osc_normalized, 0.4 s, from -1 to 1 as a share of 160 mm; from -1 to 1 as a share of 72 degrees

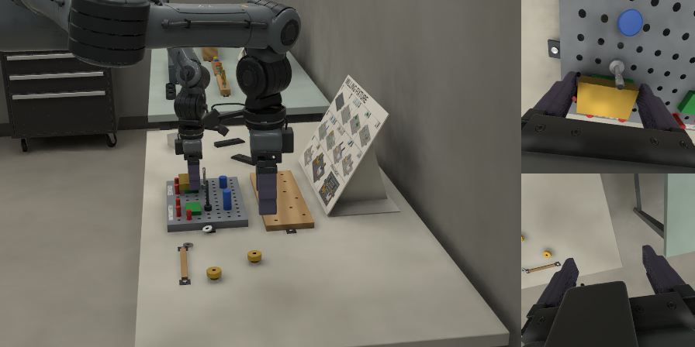R 401 -355 307, 0 0 -100, 0 -100 0, 94. L 239 405 47, 0 0 -100, 8 -100 0, 85. Base. Camera 349 -1533 793, 3 93 -35, 100 -4 -2

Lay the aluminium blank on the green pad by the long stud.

[0.000, 0.000, 0.000, 0.000, 0.000, 0.000, -1.00, -0.017, 0.115, 0.208, 0.000, -0.001, 0.014, -1.00, 0.000, 0.000, 0.000]
